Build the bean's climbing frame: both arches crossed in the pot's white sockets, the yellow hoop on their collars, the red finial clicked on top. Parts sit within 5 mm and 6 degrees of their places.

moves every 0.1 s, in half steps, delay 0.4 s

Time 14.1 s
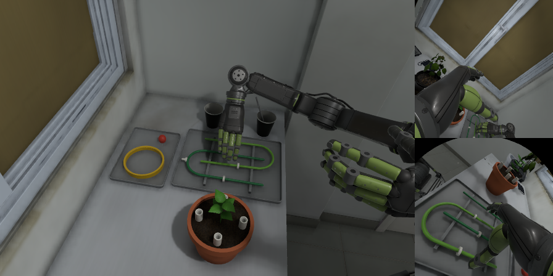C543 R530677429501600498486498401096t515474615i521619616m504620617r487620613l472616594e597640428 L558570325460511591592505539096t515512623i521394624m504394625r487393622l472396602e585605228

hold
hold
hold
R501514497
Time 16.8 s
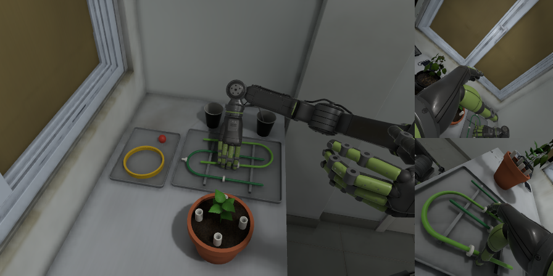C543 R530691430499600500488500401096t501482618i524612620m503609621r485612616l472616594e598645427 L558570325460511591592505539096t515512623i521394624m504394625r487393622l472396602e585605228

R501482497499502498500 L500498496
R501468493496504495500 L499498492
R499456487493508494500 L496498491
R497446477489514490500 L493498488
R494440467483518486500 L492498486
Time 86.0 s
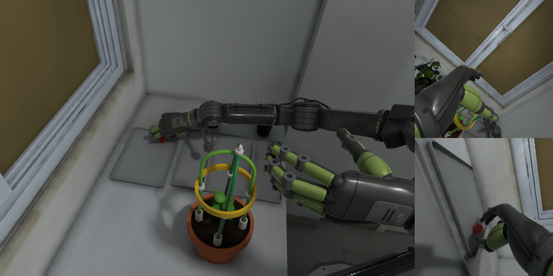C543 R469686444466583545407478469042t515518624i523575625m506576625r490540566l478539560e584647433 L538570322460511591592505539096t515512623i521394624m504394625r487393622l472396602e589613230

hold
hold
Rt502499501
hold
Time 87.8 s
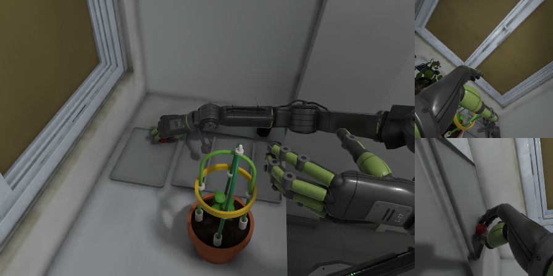C543 R468689445466582545407478469020t514530624i524565625m506565625r490540562l479540556e582648431 L538570322460511591592505539096t515512623i521394624m504394625r487393622l472396602e589613230

R504474494500498500500
R509456485500496500500
R517442475500494500500r499501499l500501499
R525430463500492500500
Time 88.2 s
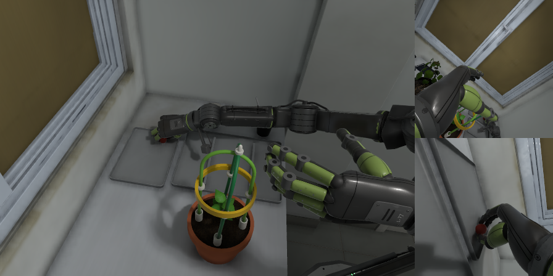C543 R468689445466582545407478469020t514530624i524565625m506564625r490540559l479540553e582648431 L538570322460511591592505539096t515512623i521394624m504394625r487393622l472396602e589613230

R530424450501490502500
R535420441501486502500r500501499
R538420437500486500500
R538420437500486500500e510474522
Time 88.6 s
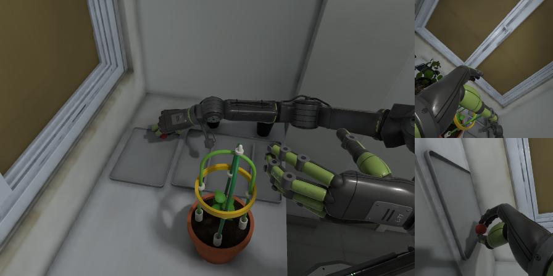C543 R470679441464582544409478465020t514530624i524565625m506564625r490542557l478542552e584646434 L538570322460511591592505539096t515512623i521394624m504394625r487393622l472396602e589613230

R536420438500486500500
R538418437500486500500
R538418437501484502500
R538418437501484502500
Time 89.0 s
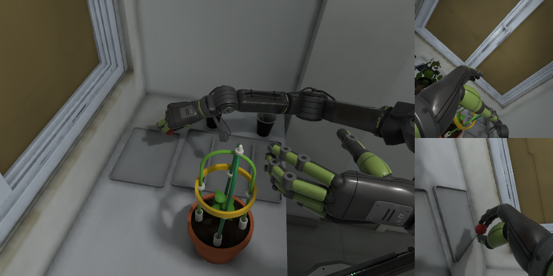C543 R477664430460582541412478458020t514530624i524565625m506564625r490542556l478542551e589642440 L538570322460511591592505539096t515512623i521394624m504394625r487393622l472396602e589613230

R538420437500486500500
R537420436500486500500
R538420437500486500500
R536420438500486500500
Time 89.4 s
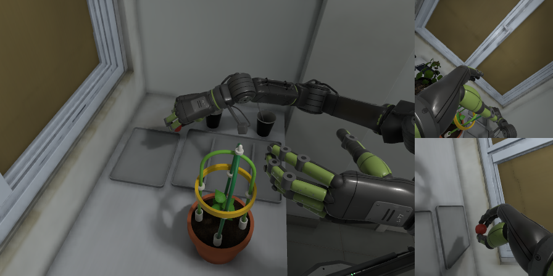C543 R485645414454581536419477446020t514530624i524565625m506564625r490542556l478542551e590637443 L538570322460511591592505539096t515512623i521394624m504394625r487393622l472396602e589614230

R538420437500484500500
R538420437501484502500
R538420437501486502500
R538420437500486500500
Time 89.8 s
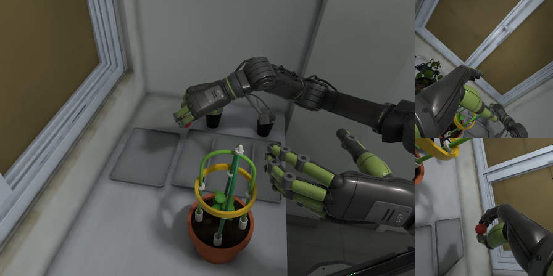C543 R493628400450580531425477438020t514530624i524565625m506564625r490542556l478542551e586633442 L538570322460511591592505539096t515512623i521394624m504394625r487393622l472396602e589614230

R538420437500486500500
R538420437501486502500
R538426437501486502500
R539434435500486500500
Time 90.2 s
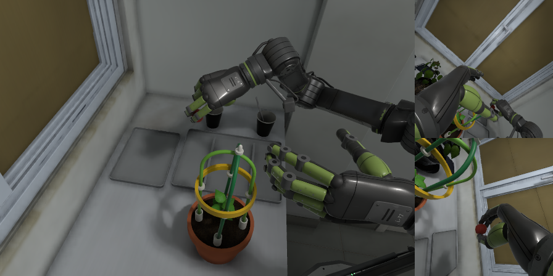C543 R501610387445580526433477430020t514530624i524565625m506564625r490542556l478542551e579626436 L538570322460511591592505539096t515512623i521394624m504394625r487393622l472396602e589614230

R543450429500486500500e480460465
R545470423501484502500e484470468
R544488426501486502500e481486462
R541500429499488503500
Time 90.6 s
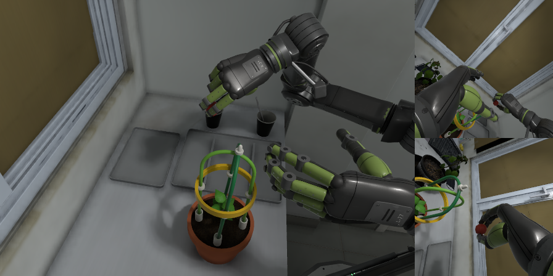C543 R508594373442579520441477423020t514530624i524565625m506564625r490542556l478542551e572617428 L538570322460511591592505539096t515512623i521394624m504394625r487393622l472396602e589614230

R532508444500490500500
R523506464500492500500
R515500480
R506498493
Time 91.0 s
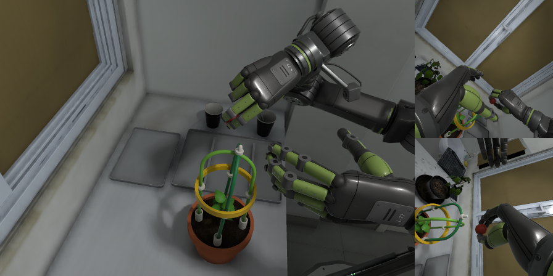C543 R517589356440578514450477417020t514530624i524565625m506564625r490542556l478542551e567611420 L538569322460511591592505539096t515512623i521394624m504394625r487393622l472396602e589613230

R502498499
hold
hold
hold
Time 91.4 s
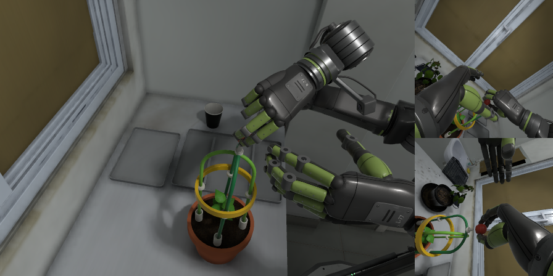C543 R521590349439578511454477414020t514530624i524565625m506564625r490542556l478542551e565611416 L538570322460511591592505539096t515512623i521394624m504394625r487393622l472396602e589614230

hold
hold
hold
R502500499
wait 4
R503502501
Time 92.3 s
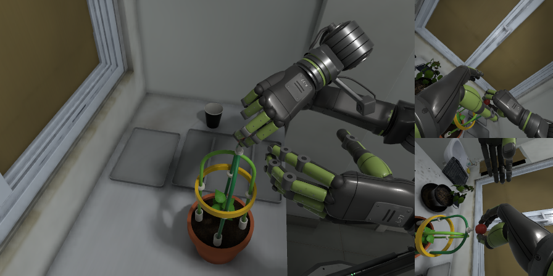C543 R521590349439578511454477414020t514530624i524565625m506564625r490542556l478542551e565611416 L538570322460511591592505539096t515512623i521394624m504394625r487393622l472396602e589614230

R503506501502500499500
R500508500
R500508500
R502508499499500498500
R502508499t503515496i498489497
R502508499
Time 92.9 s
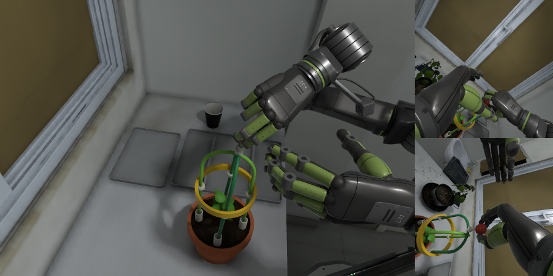C543 R521592349439579512454477414020t514530624i524565625m506564625r490542556l478542551e565612416 L538570322460511591592505539096t515512623i521394624m504394625r487393622l472396602e589614230

R502508499
R500506500
R498504501
R496502500501500497500
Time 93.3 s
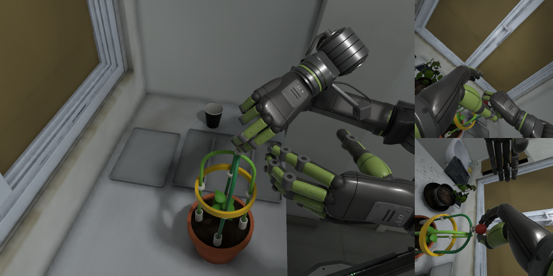C543 R521594349440579512454478414020t515529624i524565625m506564625r490542556l478542551e565613416 L538570322460511591592505539096t515512623i521394624m504394625r487393622l472396602e589614230

R492502501500500496500
R491500500500500496500
R491500500500500496500
R492500501t501516495
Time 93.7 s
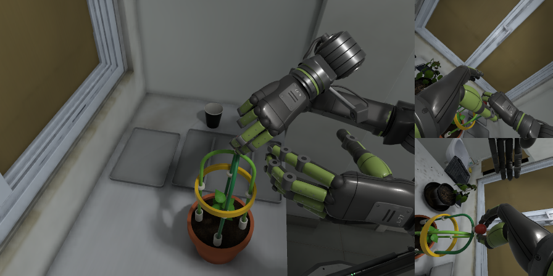C543 R520596349440579512454478414020t515529624i524565625m506564625r490542556l478542551e565615417 L538570322460511591592505539096t515512623i521394624m504394625r487393622l472396602e589614230

R492500501498500496500
R492502501
R494504501501500497500
R498508501
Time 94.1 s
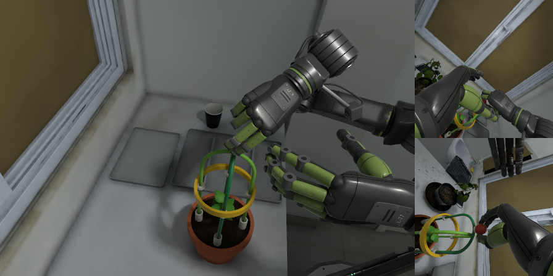C543 R518596349443581512453479414020t515529624i524565625m506564625r490542556l478542551e565614416 L538570322460511591592505539096t515512623i521394624m504394625r487393622l472396602e589614230

R501512502
R501516502
R500520500
R499522503
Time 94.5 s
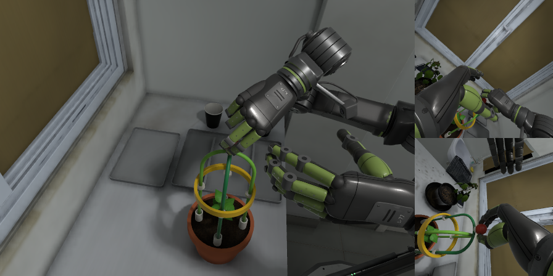C543 R516596349445583511452480414020t514530624i524565625m506564625r490542556l478542551e565614415 L538570322460511591592505539096t515512623i521394624m504394625r487393622l472396602e589614230

R499498503499500498500
R498496501501500497500t504515496i499491498
hold
hold
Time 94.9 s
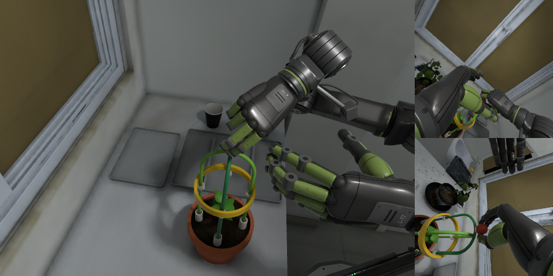C543 R516597349444582511453479414020t513530623i524565625m506565625r490542556l478542551e565615416 L538569322460510591592506539096t515512623i521394624m504394625r487393622l472396602e589614230

hold
hold
hold
R501498502
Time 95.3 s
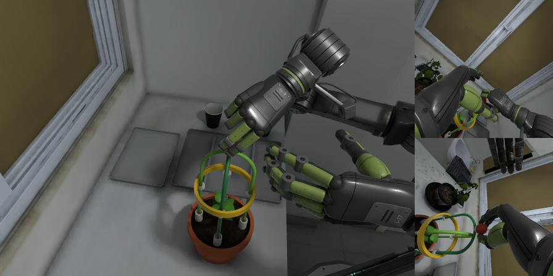C543 R516597349445583511452480414020t514530624i524566626m506565625r490542556l478542551e565615416 L538570322460511591592505539096t515512623i521394624m504394625r487393622l472396602e589614230

hold
hold
hold
Rt501508498i499495499m500496499
Rt499500500i500499500m500499500
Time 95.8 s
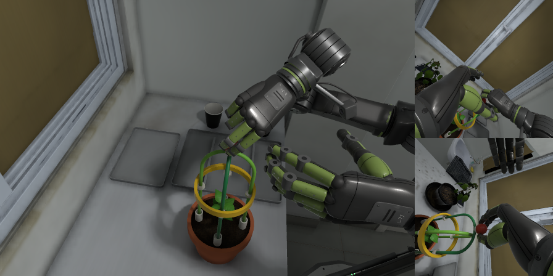C543 R516597349445583511453480414020t514530624i524566626m506565625r490542556l478542551e565615416 L538570322460511591592505539096t515512623i521394624m504394625r487393622l472396602e589614230

Rt500498500i500502500m500502500
Rt500496500i500504500m500504500
Rt501490500i500511500m500511500r500499502l500499501
Rt501489501i499511500m500511500r500497503l501498505
Ri499506500m500507500r500499506l500499503
Rt501496500r500499504l501498503
Rl501498503
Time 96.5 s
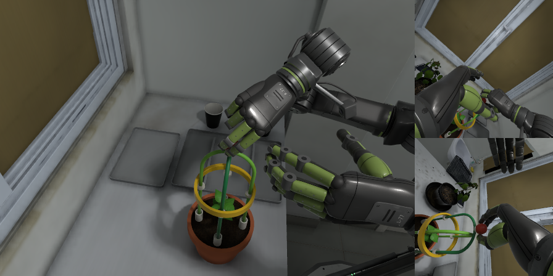C543 R516597350445583511452480414025t513528624i525568626m506567625r490542556l478542551e565615416 L538570322460511591592505539096t515512623i521394624m504394625r487393622l472396602e589614230

Rr500500502
Rr500500502l500500502
Rr500500502
R504496498r500500502l500500501
Rr500500502l500500502
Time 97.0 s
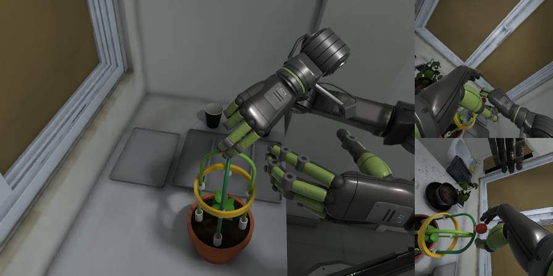C543 R516597350445583511452480414046t515517624i524578626m506577625r490540562l479539556e565615416 L538570322460511591592505539096t515512623i521394624m504394625r487393622l472396602e589613230

R505494498
R510488498
R518480496502500499500
R528472494502496499500
R535474491505490502500
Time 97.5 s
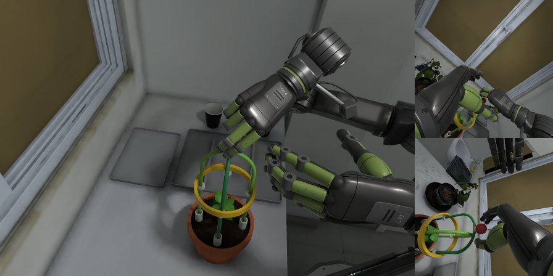C543 R516597350445583511452480414046t515517624i524577626m506577625r490540565l478539559e565614416 L538570322460511591592505539096t515512623i521394624m504394625r487393622l472396602e589613230

R542484492508482503500
R543498494511474504500
R540514496511470506500
R531528495511470506500
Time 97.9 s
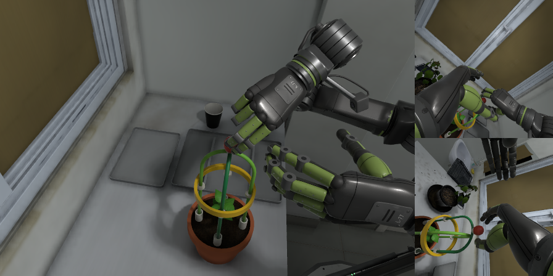C543 R520592349445583511454481413046t515517624i524577626m506577625r490540566l478539560e565611415 L538570322460511591592505539096t515512623i521394624m504394625r487393622l472396602e589614230

R523536497512472503500
R516536497510476502500
R511526500507484501500
R507512501504490500500
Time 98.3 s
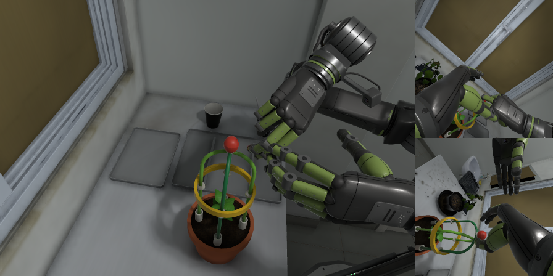C543 R529594347439579506473487405046t515517624i524577626m506577625r490540566l478539560e565612416 L538570322460511591592505539096t515512623i521394624m504394625r487393622l472396602e589614230

R504502500501496502500
hold
hold
hold
